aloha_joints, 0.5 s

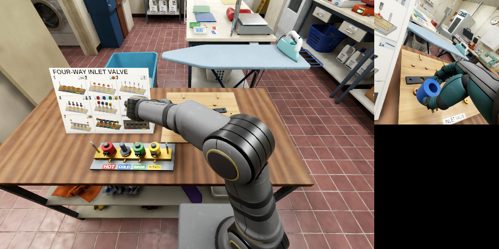R joints -37 21 10 95 -59 62 116, 490 260 1003, 27 6 -96, 78 -60 17, 36, tips 13 14 105, 20 63 106, 5 62 105. Torso joints 511. Base. Camera 17 160 1480, 65 0 -76, 1 -100 0
[-0.651, 0.365, 0.182, 1.655, -1.026, 1.073, 2.026, 0.45, 0.013, 0.014, 0.105, 0.020, 0.063, 0.106, 0.005, 0.062, 0.105, 0.511, 0.000, 0.000, 0.000]

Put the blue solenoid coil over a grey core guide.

[-1.014, 0.646, 0.278, 1.208, -0.978, 1.580, 2.210, 0.26, 0.014, 0.021, 0.104, 0.019, 0.061, 0.105, 0.005, 0.058, 0.105, 0.512, 0.000, 0.000, 0.000]
